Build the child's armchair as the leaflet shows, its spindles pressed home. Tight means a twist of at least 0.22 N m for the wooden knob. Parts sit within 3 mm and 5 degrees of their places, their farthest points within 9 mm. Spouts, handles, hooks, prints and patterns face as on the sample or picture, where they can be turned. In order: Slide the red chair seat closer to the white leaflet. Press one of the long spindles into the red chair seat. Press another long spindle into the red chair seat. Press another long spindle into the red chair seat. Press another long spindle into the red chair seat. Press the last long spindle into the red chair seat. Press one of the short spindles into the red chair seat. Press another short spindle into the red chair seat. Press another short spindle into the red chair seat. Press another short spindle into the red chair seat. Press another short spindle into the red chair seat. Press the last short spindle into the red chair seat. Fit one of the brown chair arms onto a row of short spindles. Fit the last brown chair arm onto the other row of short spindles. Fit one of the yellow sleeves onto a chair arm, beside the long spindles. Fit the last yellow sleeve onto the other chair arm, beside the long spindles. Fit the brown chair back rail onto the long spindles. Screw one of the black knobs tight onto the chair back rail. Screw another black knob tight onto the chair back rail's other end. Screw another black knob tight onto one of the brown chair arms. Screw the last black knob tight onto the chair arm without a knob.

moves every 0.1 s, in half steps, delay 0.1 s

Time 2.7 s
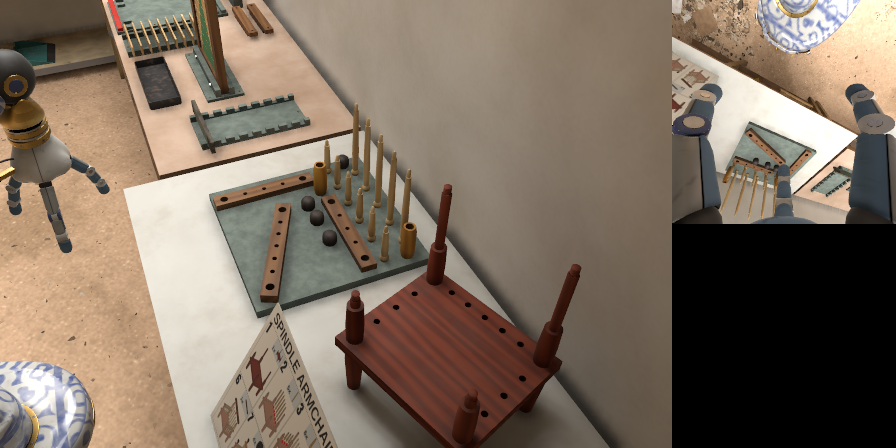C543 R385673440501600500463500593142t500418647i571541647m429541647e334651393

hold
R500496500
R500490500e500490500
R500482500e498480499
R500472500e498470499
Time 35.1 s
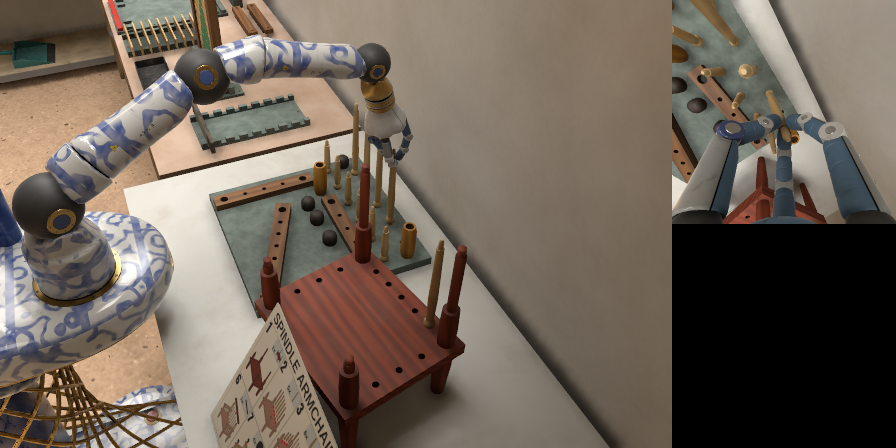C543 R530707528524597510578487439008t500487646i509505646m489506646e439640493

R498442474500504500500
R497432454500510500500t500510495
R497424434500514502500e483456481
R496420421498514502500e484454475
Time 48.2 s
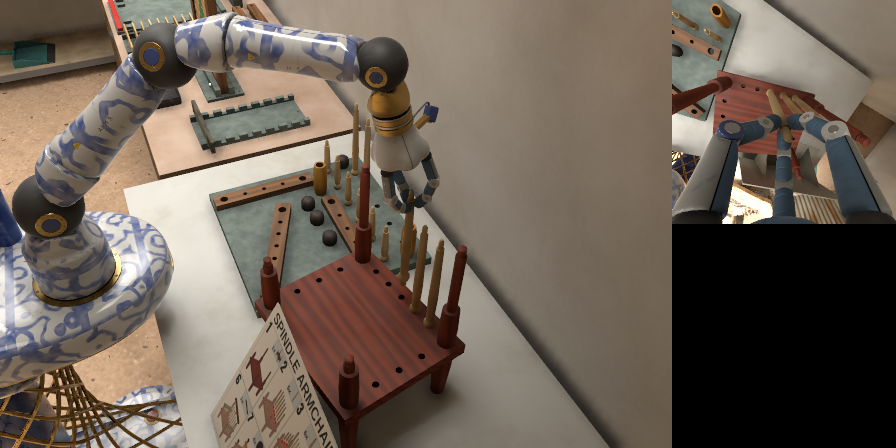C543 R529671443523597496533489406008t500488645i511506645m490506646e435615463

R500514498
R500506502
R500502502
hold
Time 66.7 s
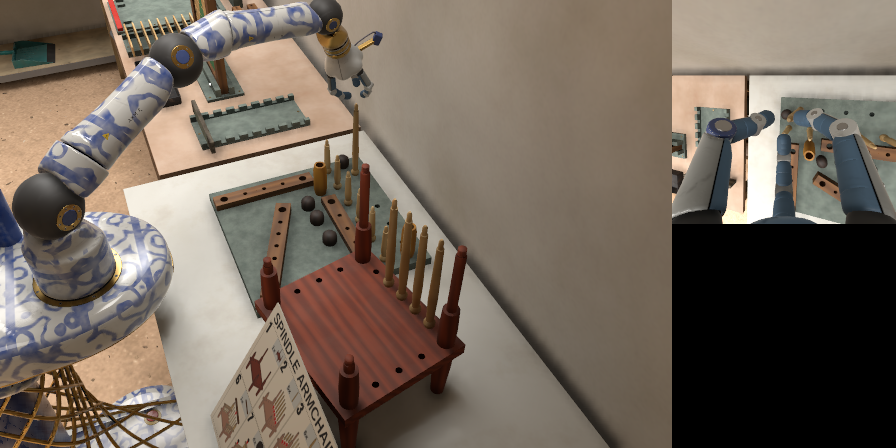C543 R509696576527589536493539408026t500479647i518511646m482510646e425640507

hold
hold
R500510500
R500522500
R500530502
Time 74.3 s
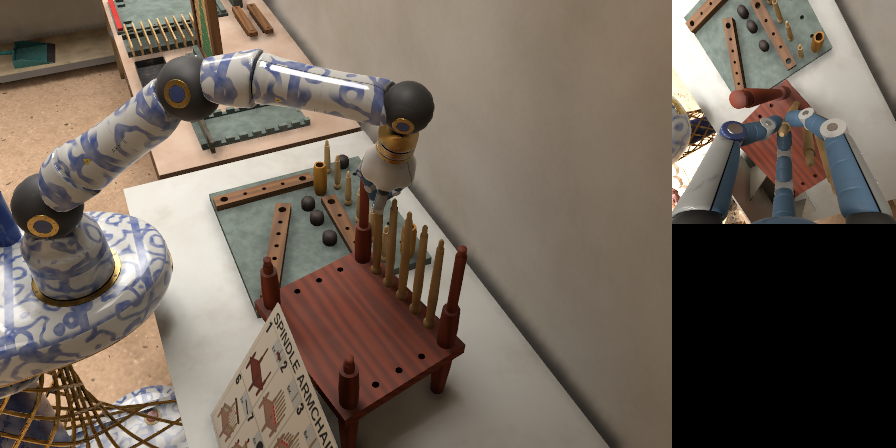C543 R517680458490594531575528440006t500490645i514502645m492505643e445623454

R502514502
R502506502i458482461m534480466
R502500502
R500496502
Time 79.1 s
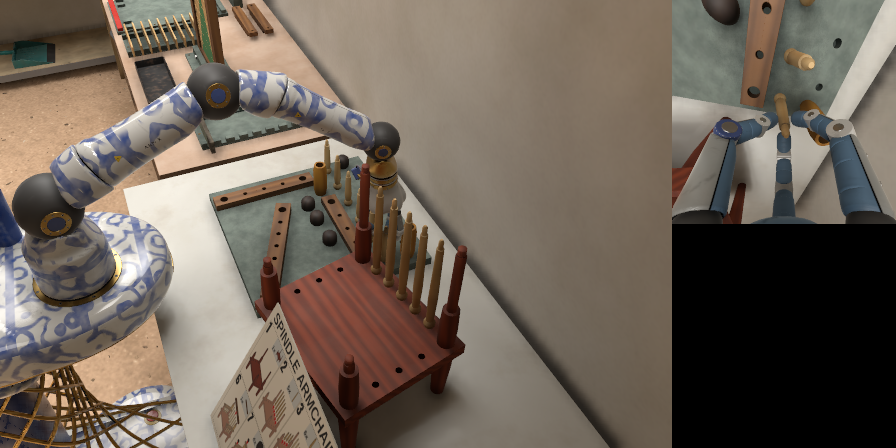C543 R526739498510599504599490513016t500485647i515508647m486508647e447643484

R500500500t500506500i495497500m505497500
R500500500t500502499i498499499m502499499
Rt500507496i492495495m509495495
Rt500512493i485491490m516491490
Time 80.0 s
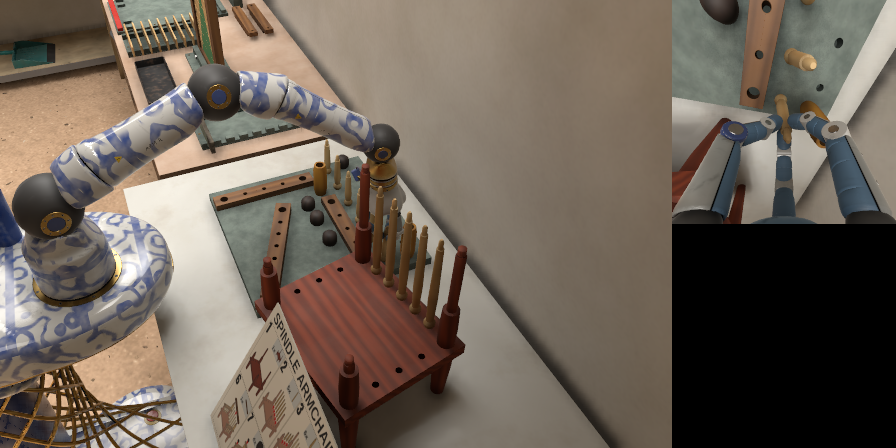C543 R525739498510599504599490513007t500490646i511507646m490506646e446642484

R496468498
R490450497
R476432494
R461418491498498500500
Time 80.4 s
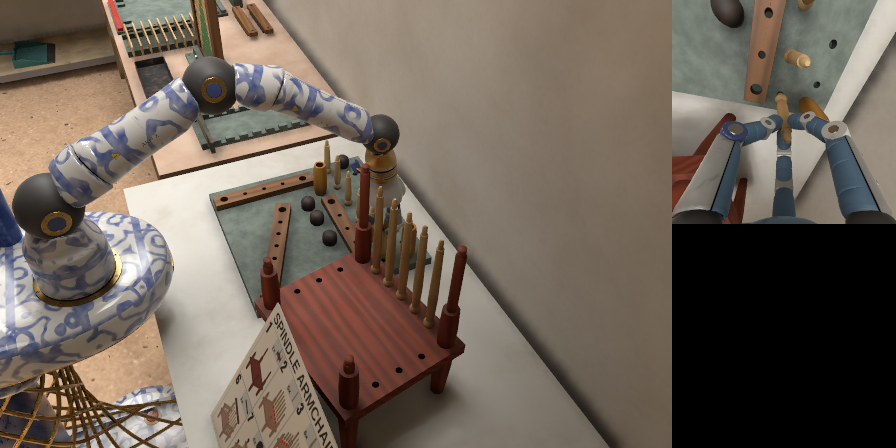C543 R524730497510599505599490513007t500490646i511507646m490506646e442634483

R445408488
R435404485500498502500
R431406481500496502500
R432414473498496502500e431428481
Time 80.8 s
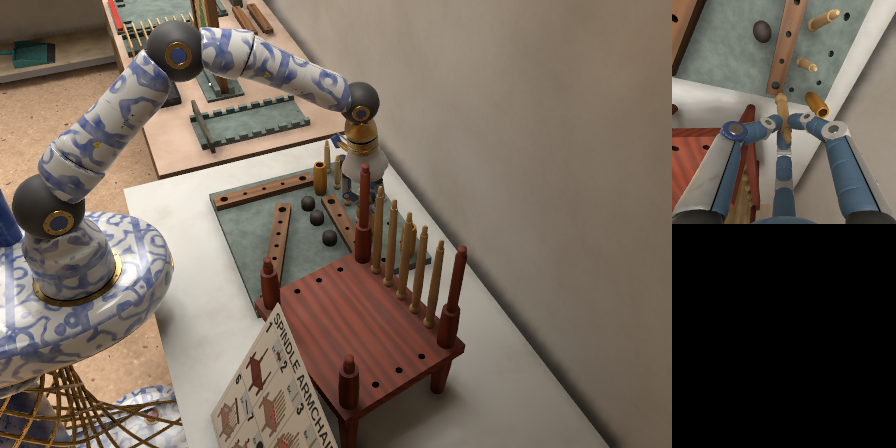C543 R509707494511599505598489515007t500490646i511507646m490506646e428615480

R433434457498492504500e436438471
R436454437500486504500e447446458
R446476416500482504500
R457490405498480504500
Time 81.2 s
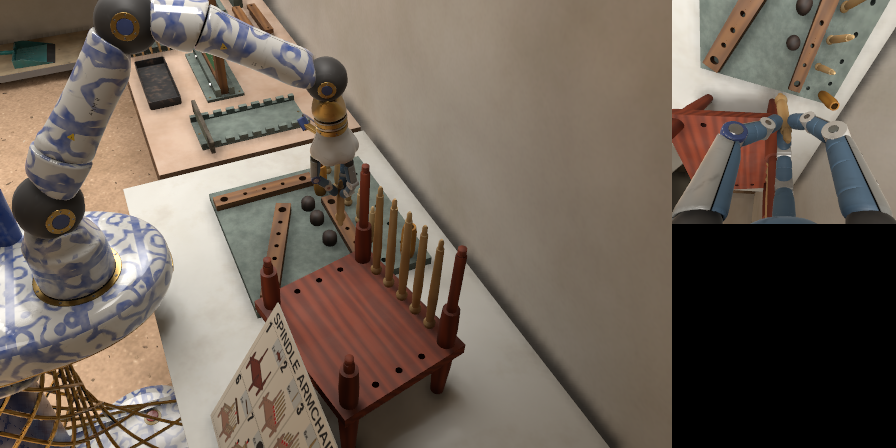C543 R497697483509599505597490522007t500490646i511507646m490506646e416603471

R485494409498482504500
R516494419498488502500
R535502438498494502500
R537510461
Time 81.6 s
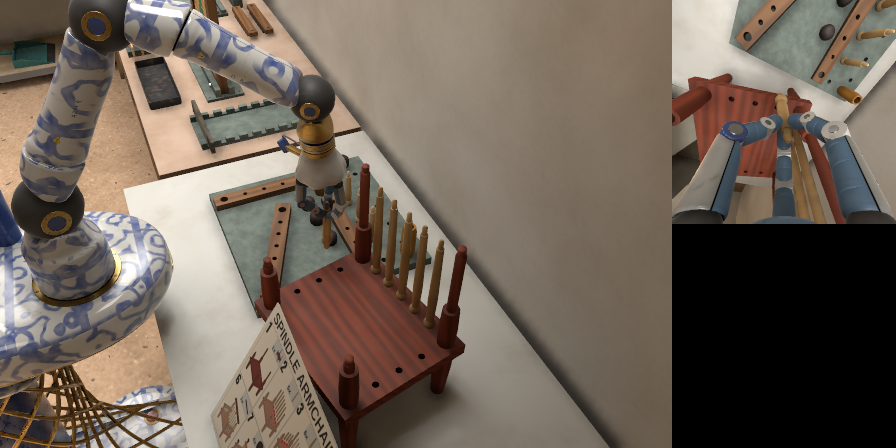C543 R495696464507600505594491533007t500490646i511507646m490506646e418602464

R526516480
R511518493
R502514498
R500508500
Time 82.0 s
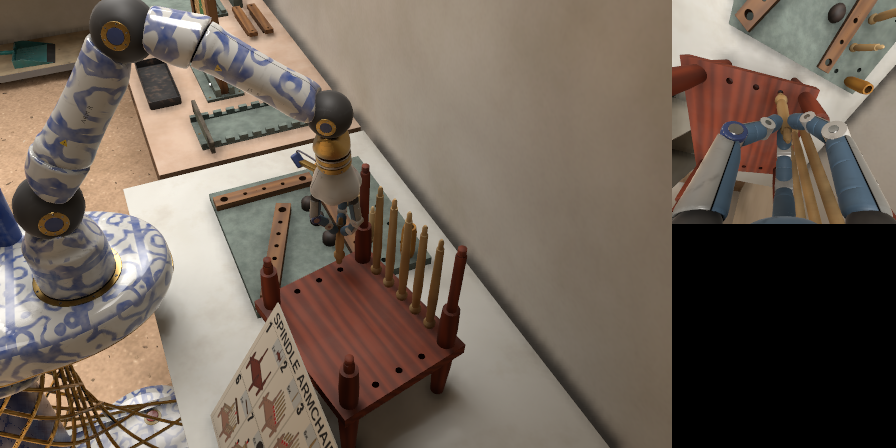C543 R500699460507600505594492534007t500490646i511507646m490506646e422605464

hold
hold
hold
R498504500500500498500
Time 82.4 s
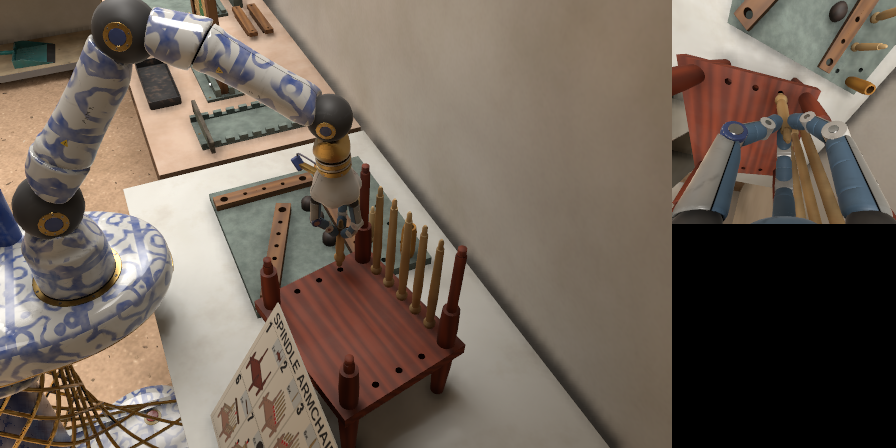C543 R500700460507600505594492534007t500490646i511507646m490506646e422605464

R498510500500500494500
R498512500
R498514500
R500514500
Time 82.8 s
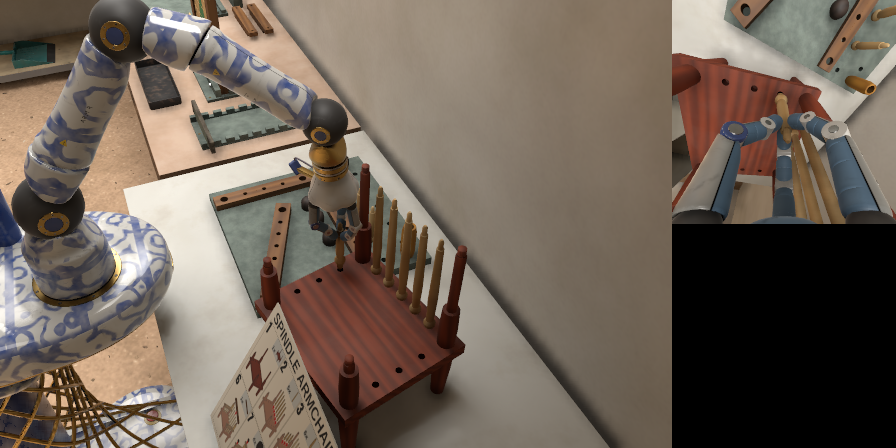C543 R500703460509599505594490534007t500490646i511507646m490506646e422604464

R500512500
R500508500
R500504500
hold
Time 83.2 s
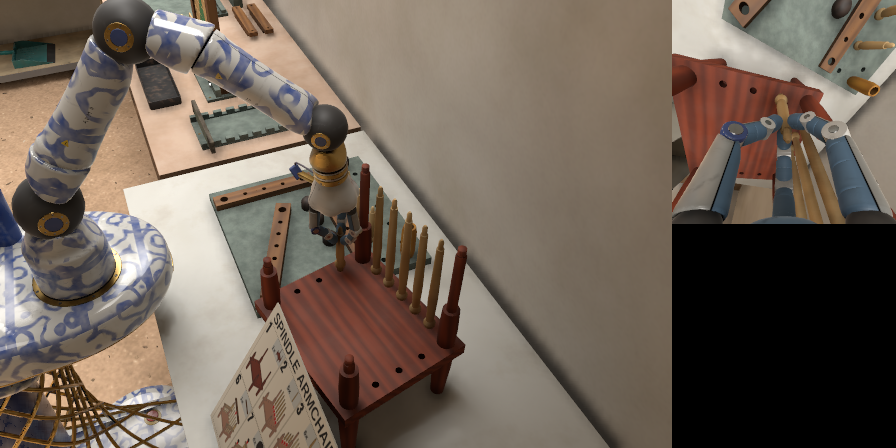C543 R500705460509599505594490534007t500490646i511507646m490506646e422605464

hold
R500508500t500517490i478487484m523487483
R500516500t500527481i466481470m534481468
R500516500t500532475i462478461m539478459
R500514500t500532475i461478461
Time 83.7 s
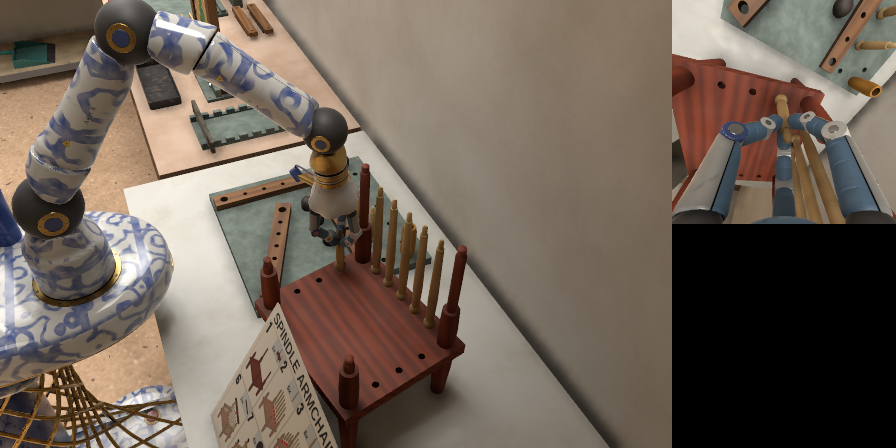C543 R500707460509599505594490534006t500491646i511507646m490506646e424606465

R498516500t500531476
R500520500i462477461m538477459
hold
R500518500t500531476m538477461
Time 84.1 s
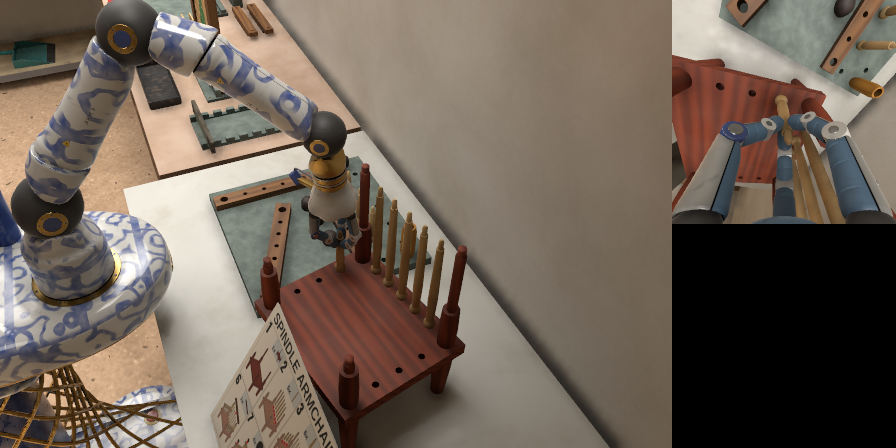C543 R500708460510599505594489534006t500491645i511507645m491506645e424606465

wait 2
R502512500
R502506500
R500500500
R500496500
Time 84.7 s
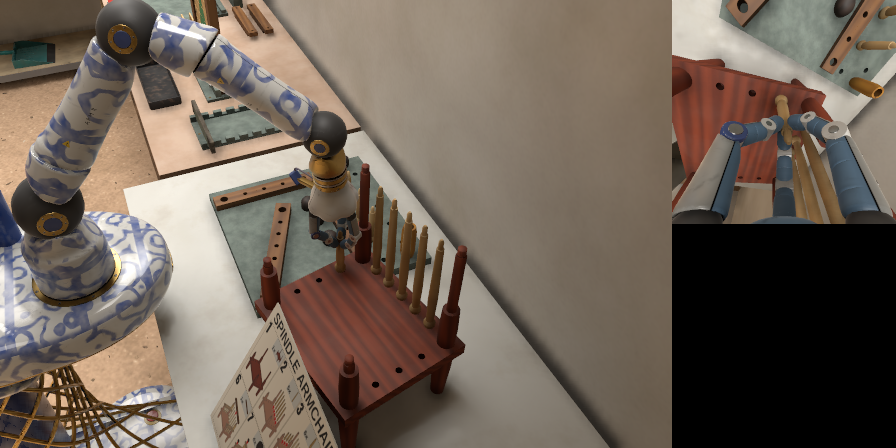C543 R500708460510599505594489534006t500491645i511507645m491506645e423606465

R500496500
R500496500
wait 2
Rt500518489i477487484m523487483
Rt500501500i499500500m501500500
R500490500t500499500i501500500m499500500
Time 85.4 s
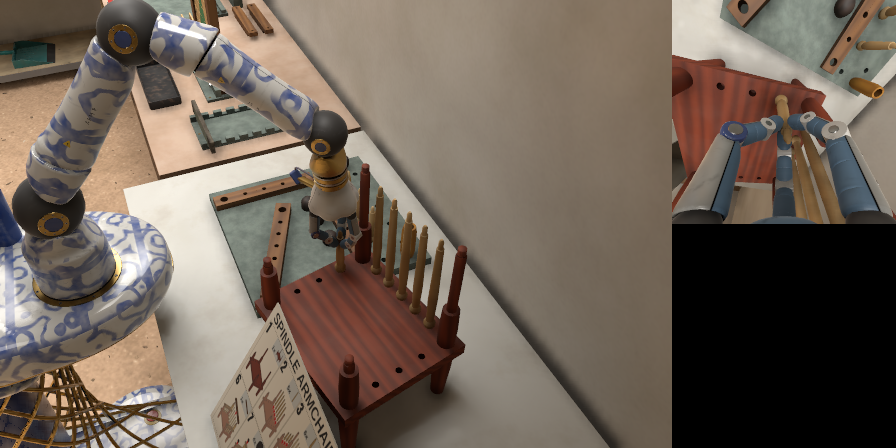C543 R500707460509599505594490534008t500490646i511507646m490507646e423605465

R500482500t500499499i501500499m499500499
R498464500t500499499i501500499m499500499
R496450500t500502499i499499499m502499499
R490444505500498500500t500494500i504503500m496503500
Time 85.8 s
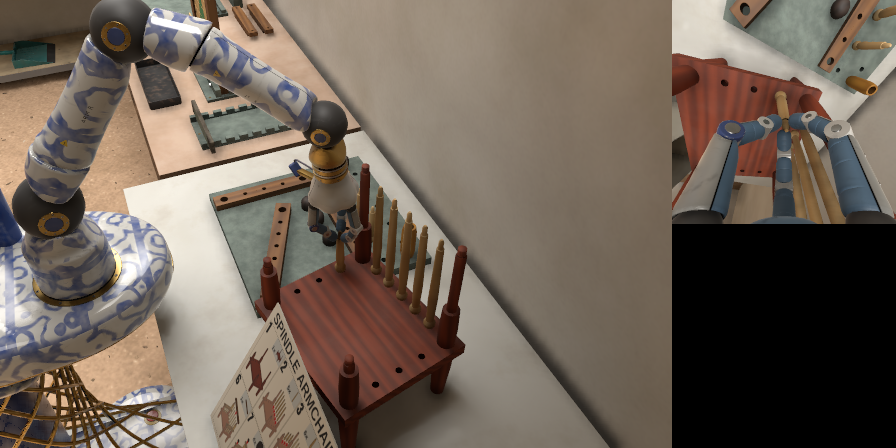C543 R499700460510599505594489533010t500489645i513508645m488507646e420603464

R483448517498496502500t500491501i505503501m494504501
R475474540498492504500m494504501
R469504562498486504500t500495501i503501501m496502501
R474532580498484504500e495508536
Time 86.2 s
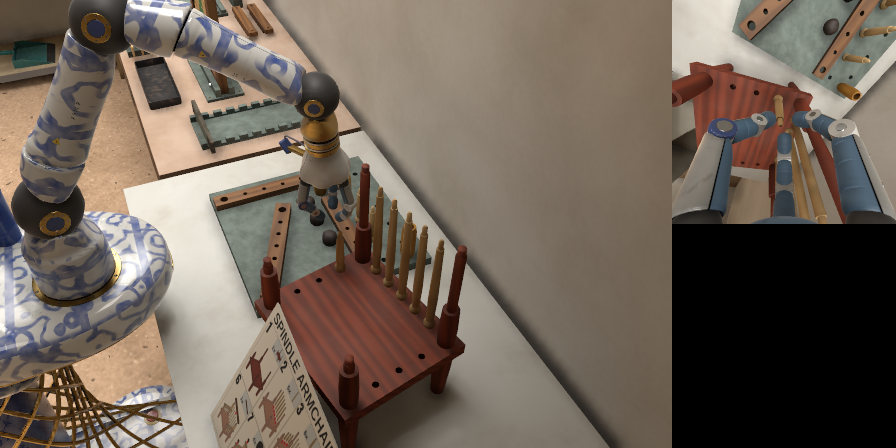C543 R494694469508600504591491540024t500480646i517510646m483511646e415600465

R487548591498484506500e515522547
R511556593496484506500m499500500
R538556587498486504500
R558552582500488504500
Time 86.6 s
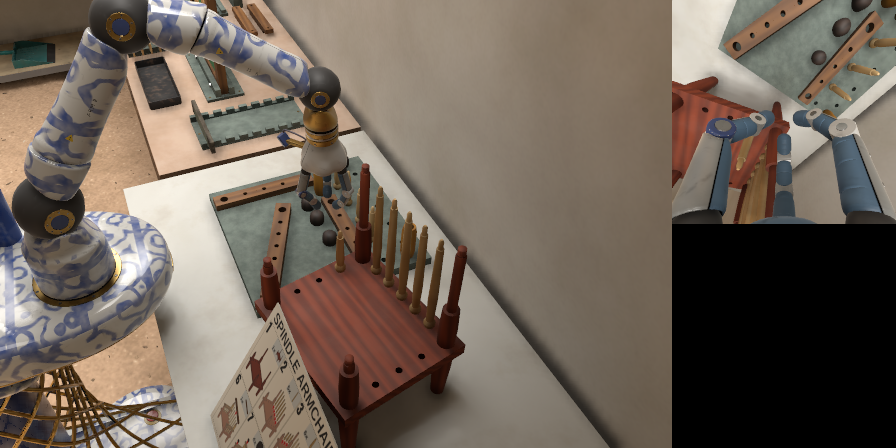C543 R496706489503600502586496550026t500479646i518510646m482511647e422608476

R568552581500488502500
R572552580500488502500
R573552576500490502500
R561554565500492500500
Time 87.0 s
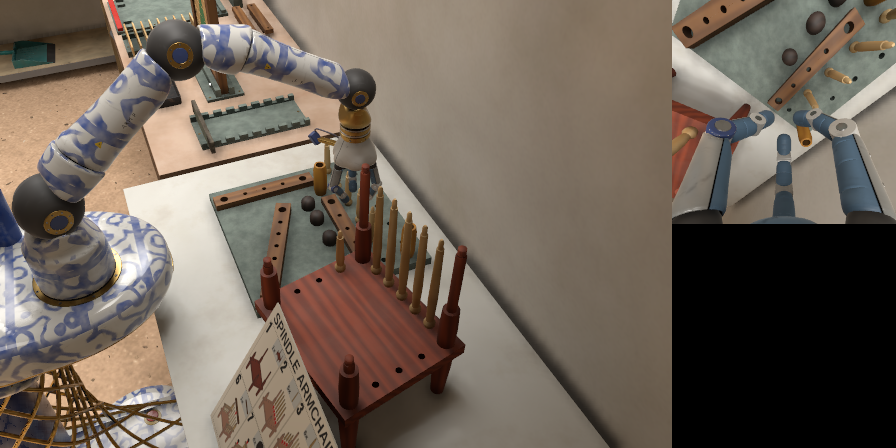C543 R513718508500600500581500558026t500479646i518510646m482511647e437629485

R548552550500492498500
R530542528
R515532513
R506518504
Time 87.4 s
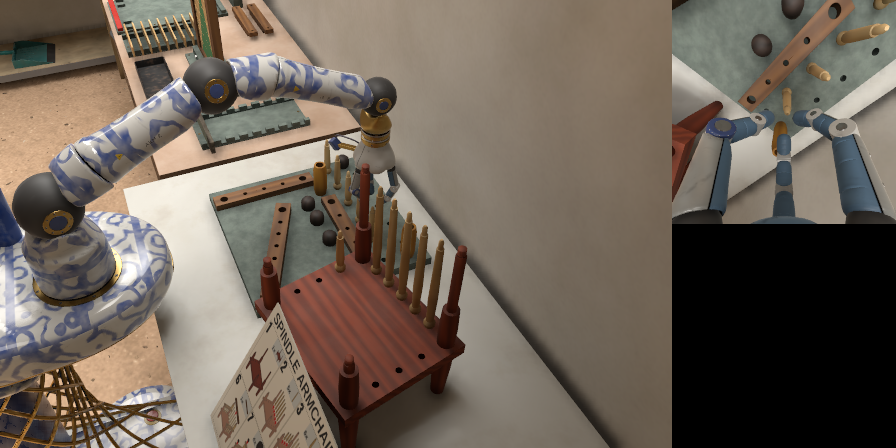C543 R519726514500600500579500561026t500479646i518510646m482511647e444643488

R502508500
R500502498500500500500
hold
hold
R500510500500498500500
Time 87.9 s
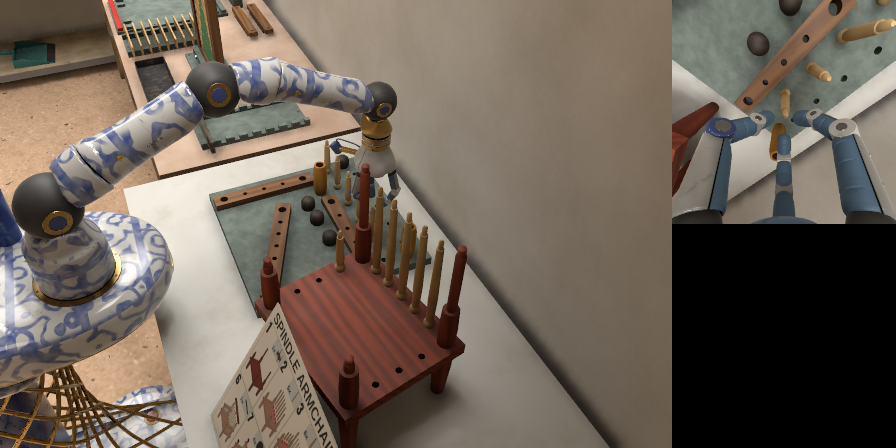C543 R519728514500600500580500561026t500479646i518510646m482511647e445644488

R500522500
R502530500
R500536500t500502500i498499500m502499500
R500536500t500505500i496498500m504498500
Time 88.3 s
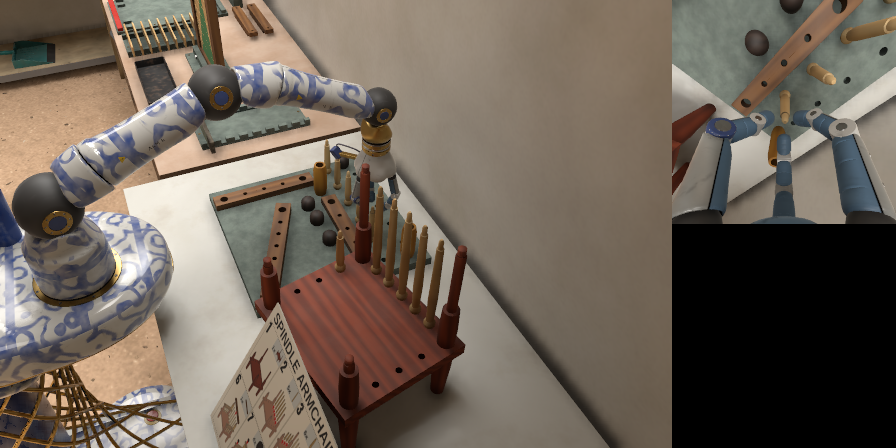C543 R519733514500600500579500561026t500479646i518510646m482511647e446647489

R500530500m504497500
R500518498t500505500i496498500m504497500
R500506498t500505500i496498500m505497500
Rt500505500i496497500m505498500
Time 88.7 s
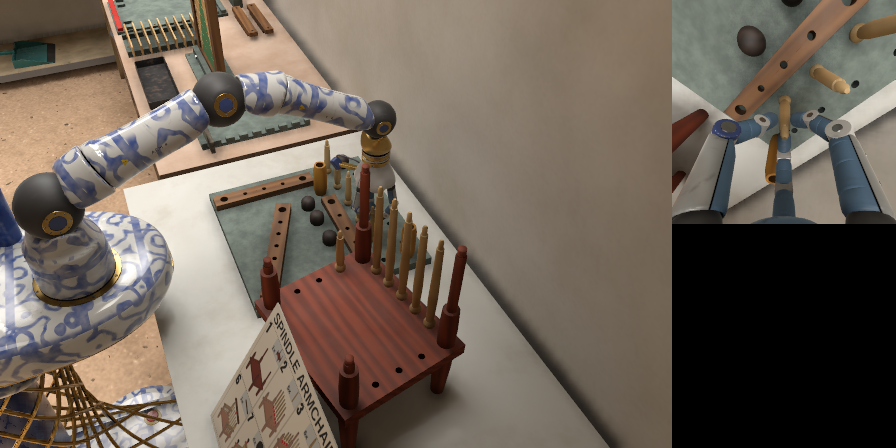C543 R519739514500600500579500561015t500485646i514508647m486508647e446649489

Rt500505500i496497500m505498500
Rt500501499i498499499m502499499
Rt500506497i491495495m509495495
Rt500511494i485491490m515491490
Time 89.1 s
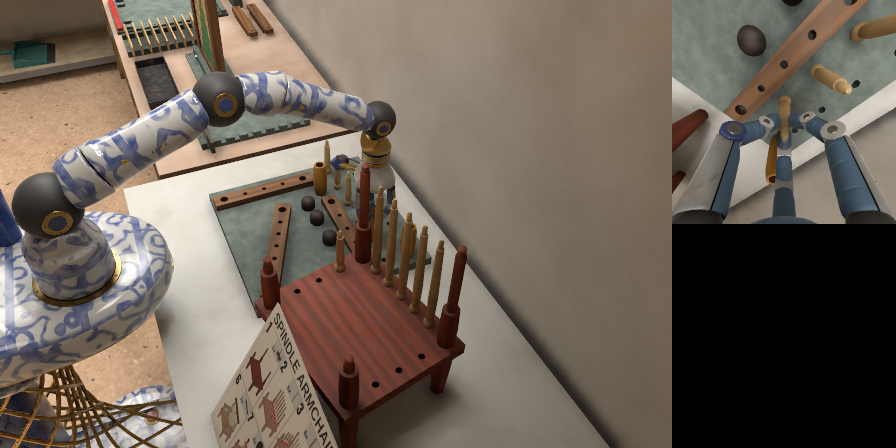C543 R519739514500600500579500561009t500488647i511507647m489506647e446649489

Rt500515492i481489487m519489487
R500498500i482490488
R500492500m518490488
R500482500
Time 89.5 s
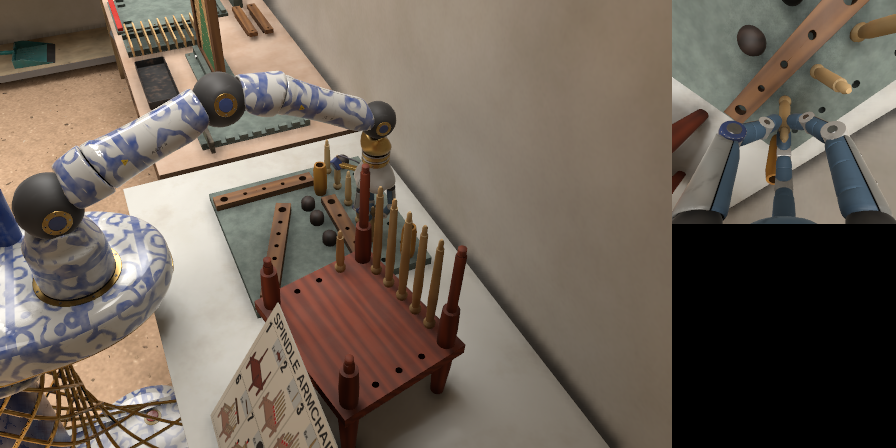C543 R519738514500600500579500561007t500489646i511506646m490506646e446649489

R498466496
R495450492
R489434479500502500500
R483420463500504500500
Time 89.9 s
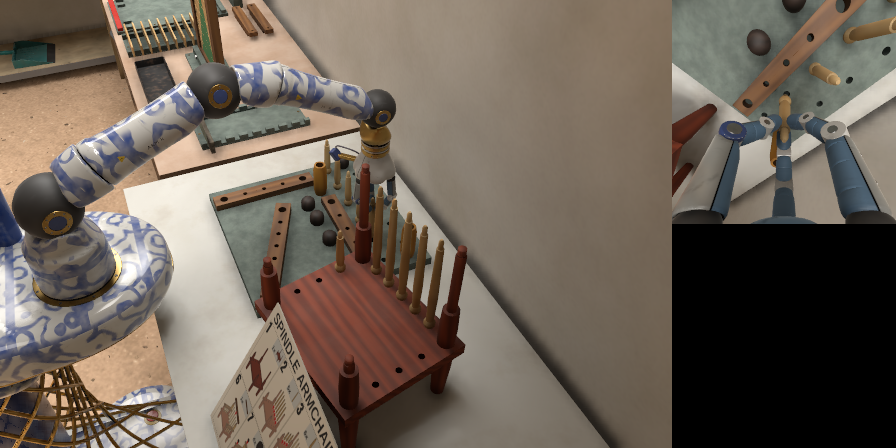C543 R518727512501600500579500561007t500489646i511506646m490506646e444641487

R472414448500508502500e463420481
R461416437500512502500e453416479
R447428432500522500500
R435442427498530502500
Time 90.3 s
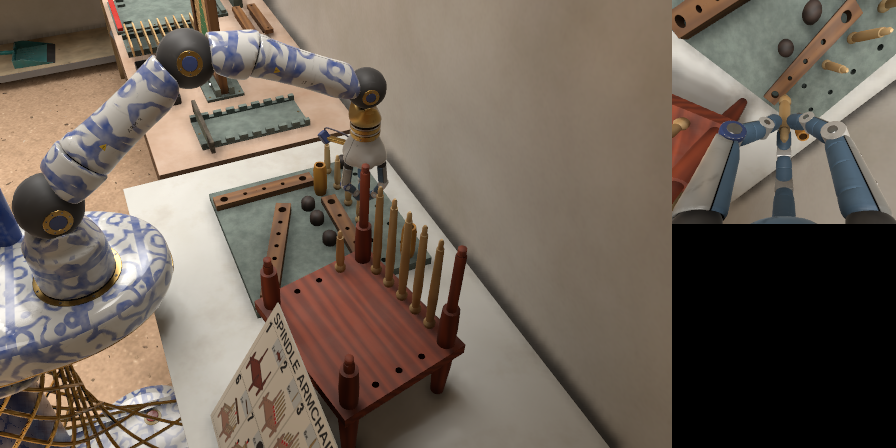C543 R509710498501600501585499552007t500489646i511506646m490506646e433621482

R428454420498534502500
R428464416498536502500
R441466407498534502500
R459468399498530502500
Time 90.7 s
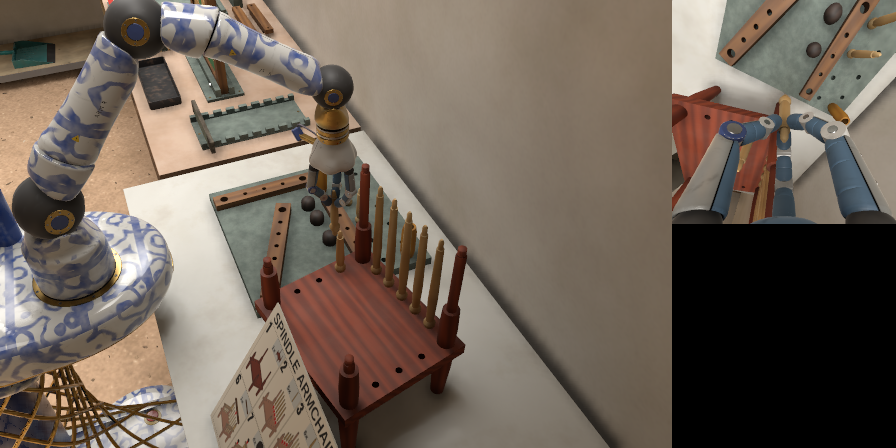C543 R493700477501600500597499526007t500489646i511506646m490506646e420606473

R478472392500526502500
R490476395500524502500
R494490413498518502500
R497506438498512502500
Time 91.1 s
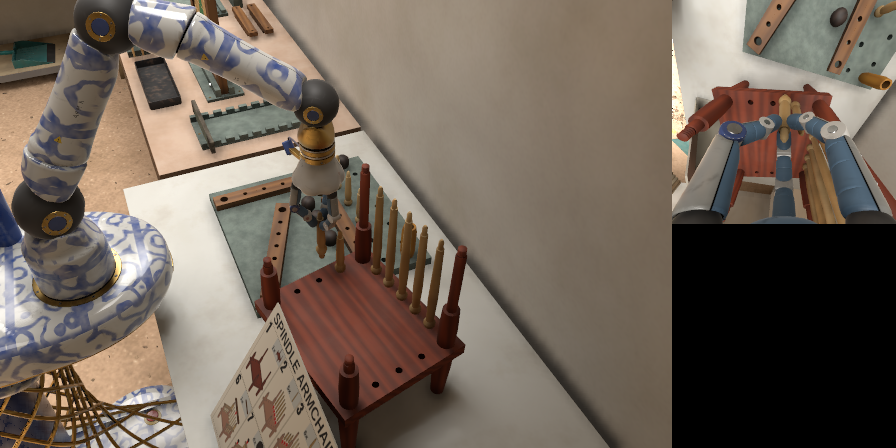C543 R490697458500600501599500511007t500489646i511506646m490506646e416601465

R499514466
R499518486498502500500
R500514498
R500508502
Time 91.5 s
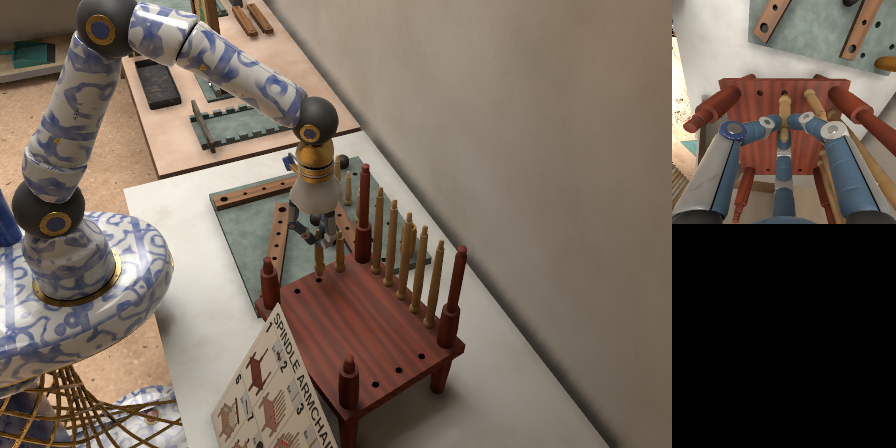C543 R490700453500600500600500508007t500489646i511506646m490506646e418602464

hold
hold
hold
R500506500500500502500
R500510500
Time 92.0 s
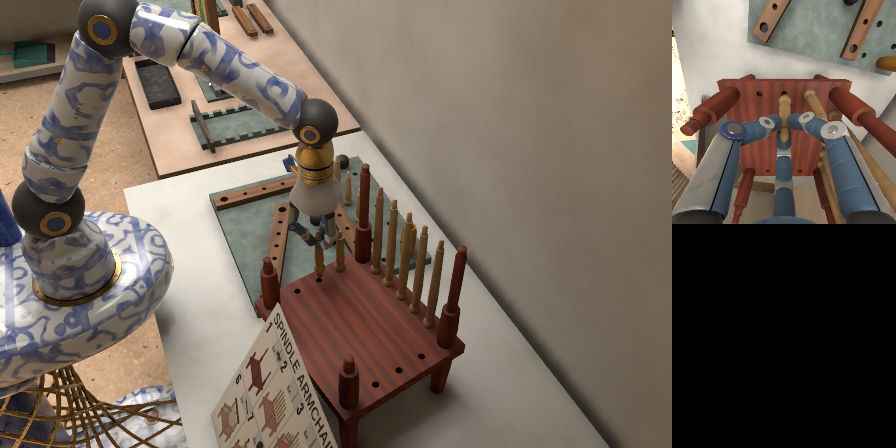C543 R490700453500600500600500508007t500489646i511506646m490506646e418602464

R500512502m517489489
R498512500
R498514500
R500512500
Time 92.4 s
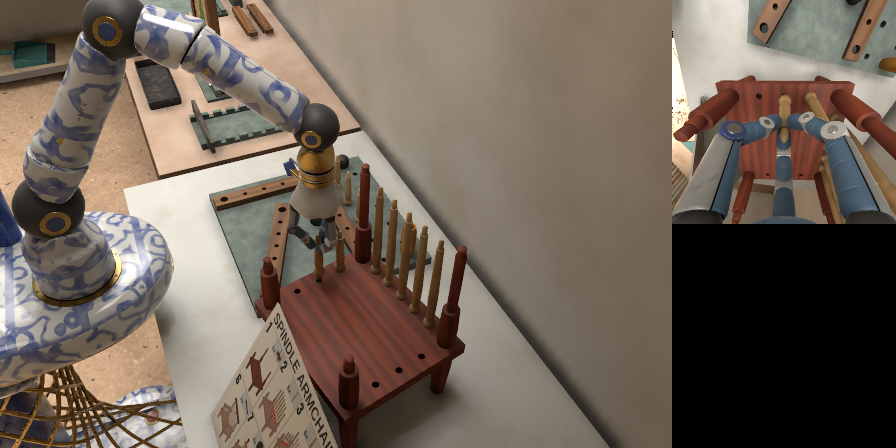C543 R490703453499600500600501508007t500489646i510506646m490506646e420603465

R502508500
R500504500
hold
hold
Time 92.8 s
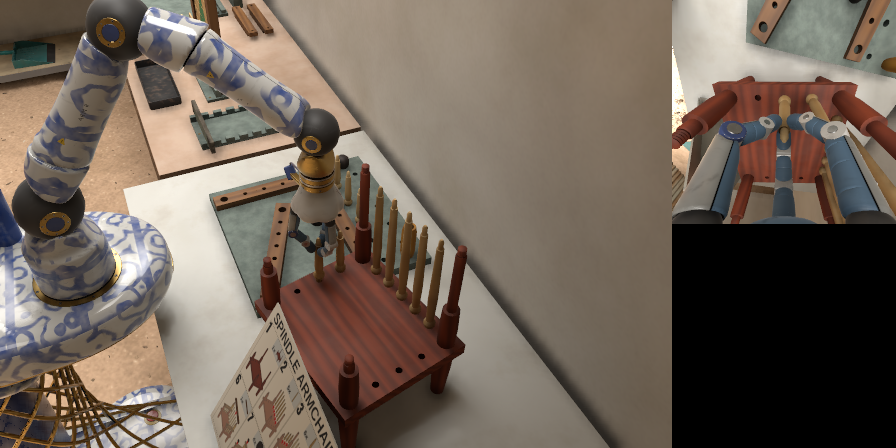C543 R490705453499600500600501508007t500489646i510506646m490506646e420604465

R500508500t500517489i479488485m522487484
R500514498t500527480i467481471m533481470
R500516498t500532475i462478462m538478461
R500514500i462478461m538477460
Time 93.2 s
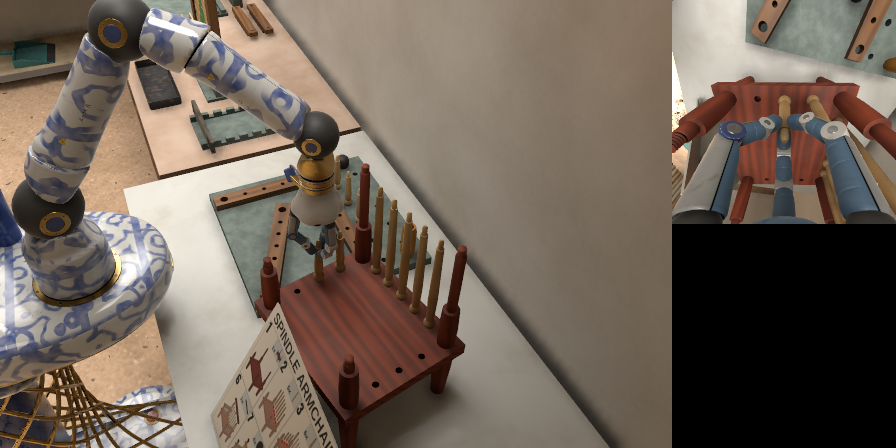C543 R490707453499600499600501508006t500490645i510507645m490506646e421604465

R498516502
R500520502
R502520500
hold
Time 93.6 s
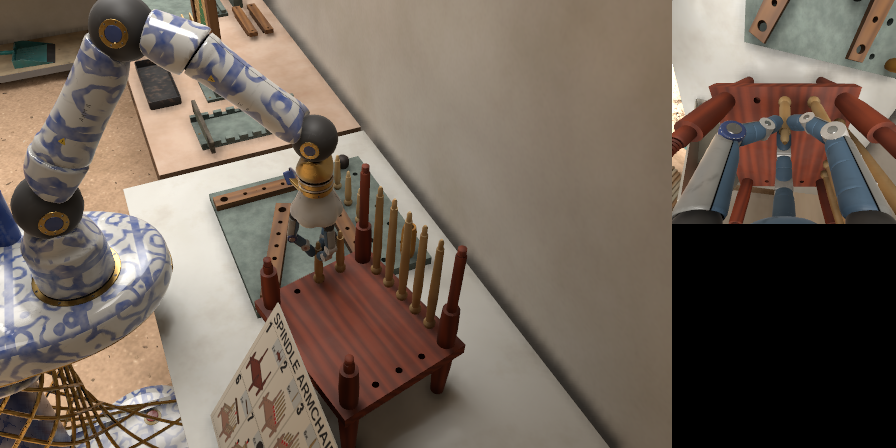C543 R490708453500600500600500508005t500490644i510506645m490505645e421604465

hold
R502512500e507508509
R502506500
R500500500500500502500
R500496500
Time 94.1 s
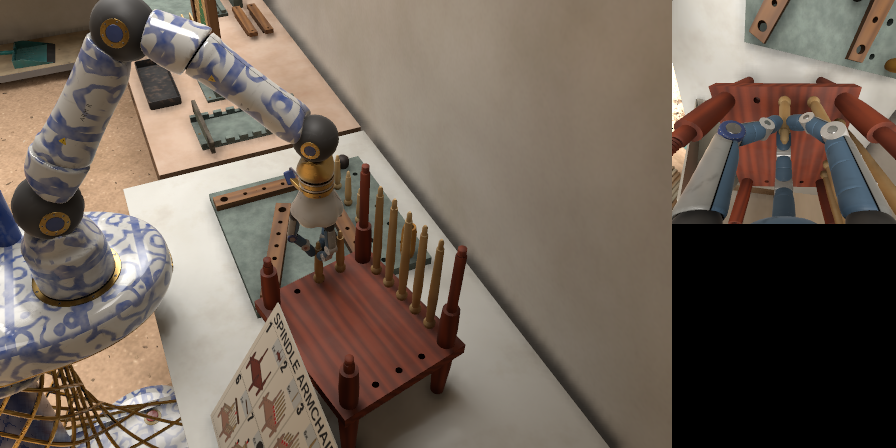C543 R490708453499600500600501508006t500490645i510506645m490505645e421605466

hold
R502496498
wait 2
Rt500517490i478487484m523487484
Rt500500499i499500500m501500500
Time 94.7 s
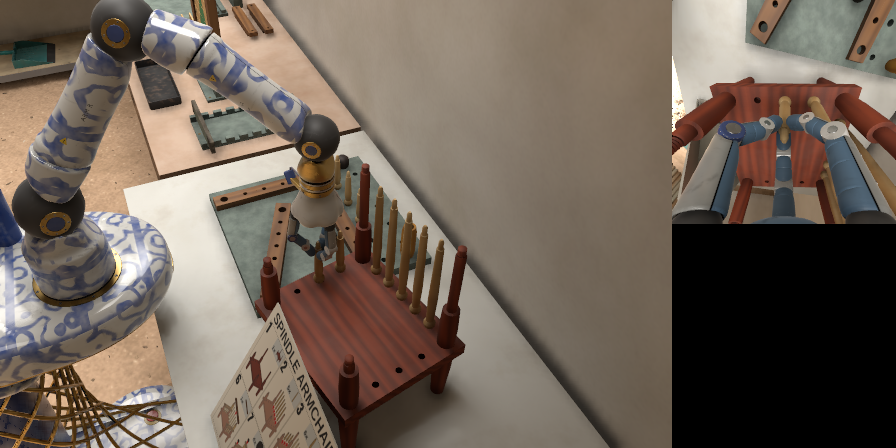C543 R490707453499600500600501508007t500489645i510506645m490505646e421605466

R500490500t500499500i500501500m499500500
R500480500t500499500i501501500m499501500
R504464504500498500500t500499499m499501499
R507452513500494500500t500502499i499499499m501500499
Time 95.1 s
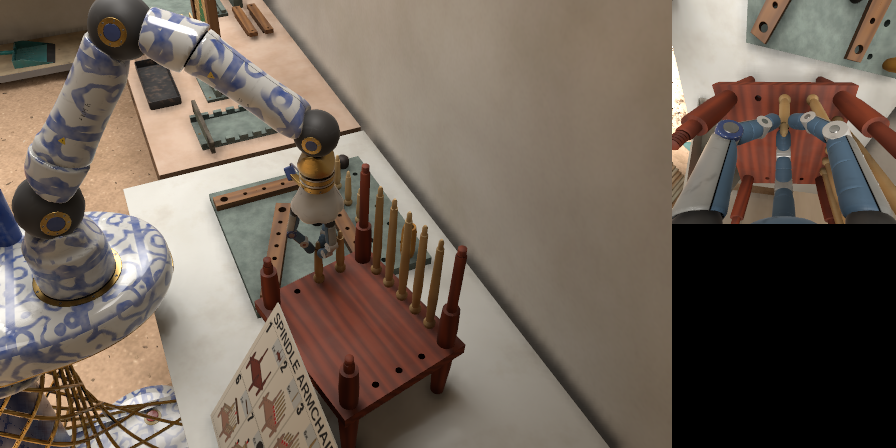C543 R490703454499600500600501509011t500487645i512507646m488506646e420603465

R508452533500484500500t500495500i505502500m495503500
R508460557502476500500t500493501i506503501m494504501
R506484583502472500500i506503501m494504501
R502508602500470500500t500496501
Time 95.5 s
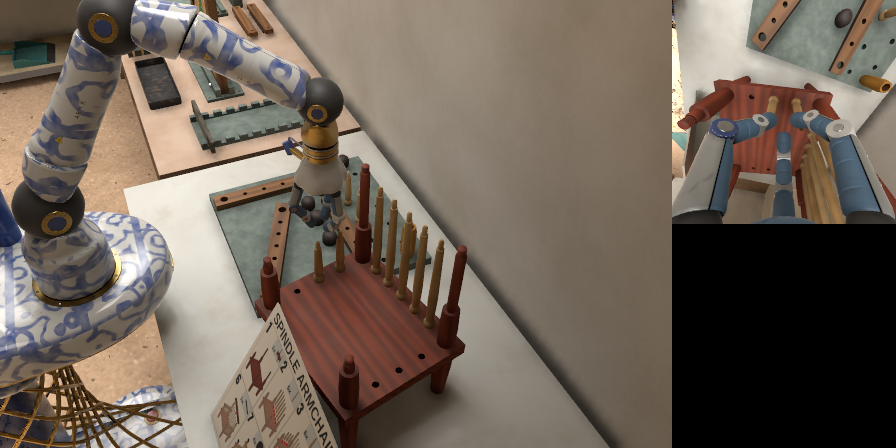C543 R492695466499600500597501525022t500481646i516509646m483509646e417602467

R506526611500474500500
R516538609500478500500i501501500
R530546607502480500500
R538548605502482498500
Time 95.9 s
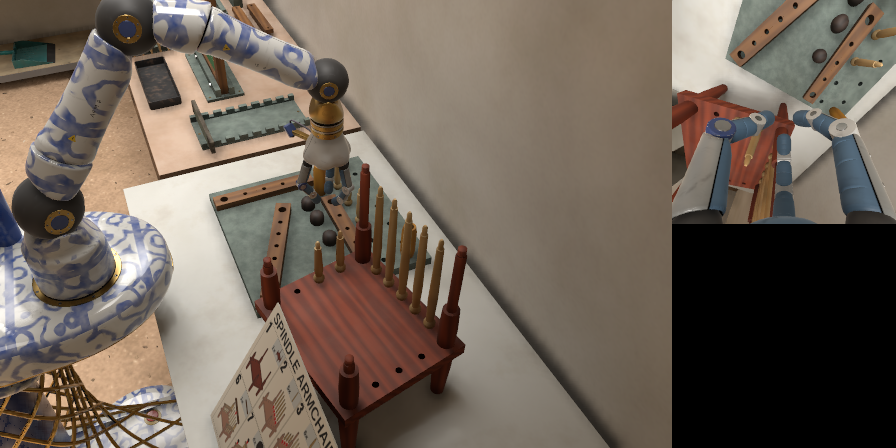C543 R496703490499600499591501542026t500479646i518511646m482510646e423610477

R540550605502484498500
R542550605502484498500
R545550604502484498500e544584551
R541550599502484498500
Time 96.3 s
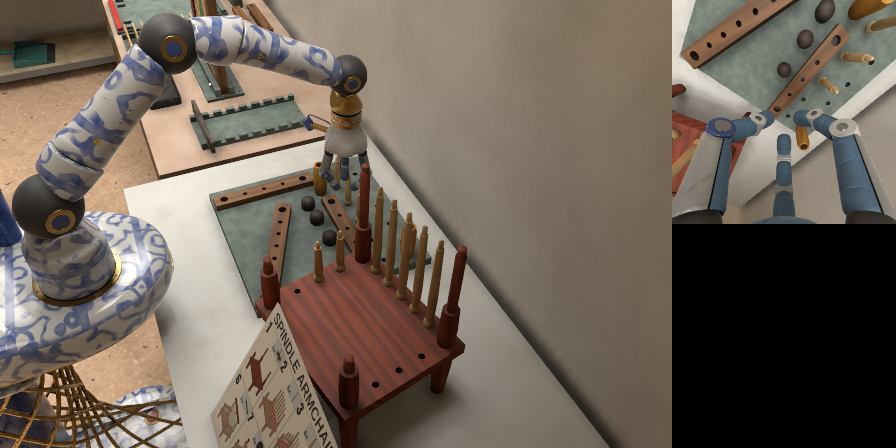C543 R505713514499600499585501553026t500479646i518511646m482511646e433626489

R536552589502486498500
R529552568502488498500
R519544542502492498500
R511534519
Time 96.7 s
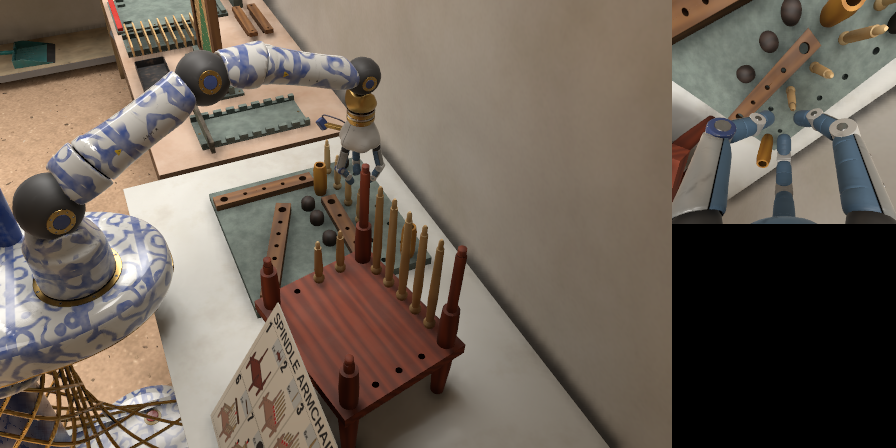C543 R511724529499600499579501561026t500479646i518511646m482511646e440645495

R506520506
R502510500
R500504500
hold
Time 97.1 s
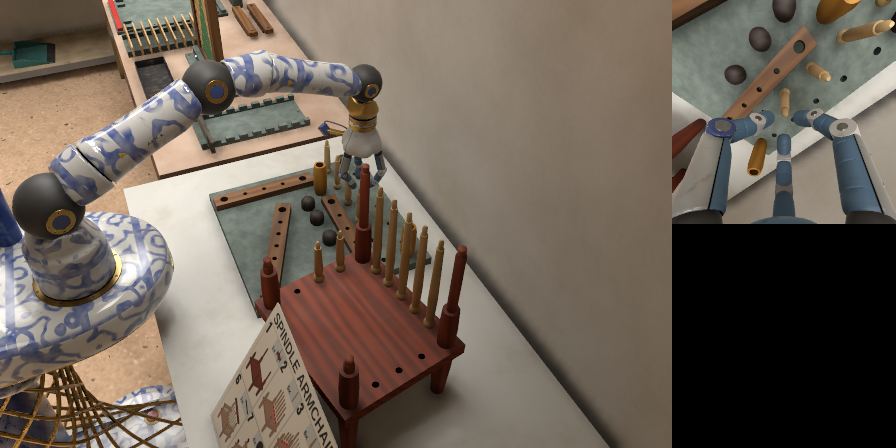C543 R512727530500600500579500561026t500479646i518511646m482511646e441647495

hold
hold
R502510500
R502522500
R502532500
